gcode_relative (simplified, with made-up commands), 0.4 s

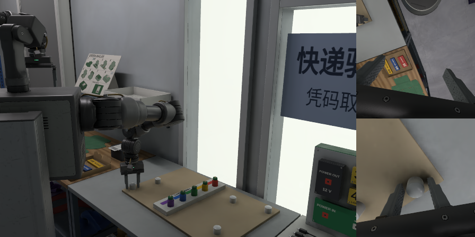R 443 -352 29, 0 0 -100, -9 100 0, 45. L 456 28 540, 0 0 -100, 0 100 0, 110. Base. Camera -973 -303 737, 95 -19 -25, -19 -98 0

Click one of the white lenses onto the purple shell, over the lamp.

T1 G91 G1 X0.2 Y-0.1 Z-0.2 A0.0 B0.0 C0.3 S18.5
